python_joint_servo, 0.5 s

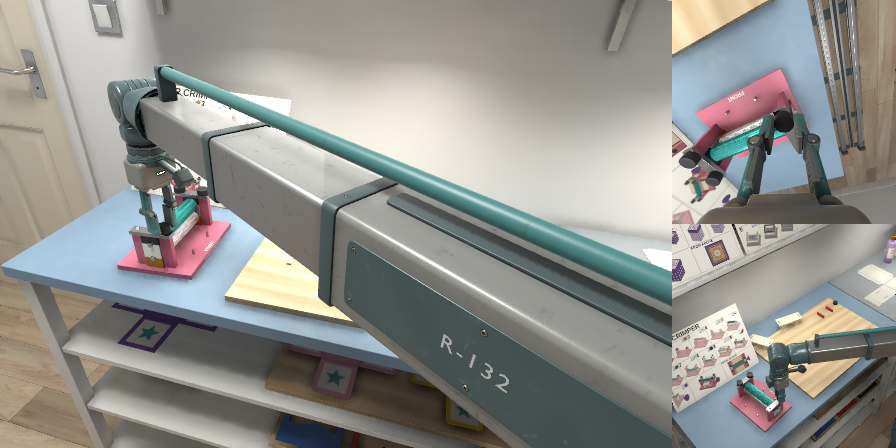R joints 34 90 182 182 0 -91 166, 732 -459 118, 0 1 -100, 34 94 1, 25. Torso joints 635. Base. Camera 279 109 529, 17 -84 -52, -97 -23 5
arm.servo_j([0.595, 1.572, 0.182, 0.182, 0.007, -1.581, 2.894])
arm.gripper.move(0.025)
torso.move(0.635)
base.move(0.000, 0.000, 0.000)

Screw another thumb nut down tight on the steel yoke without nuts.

arm.servo_j([0.594, 1.571, 0.182, 0.182, 0.003, -1.581, 2.468])
arm.gripper.move(0.040)
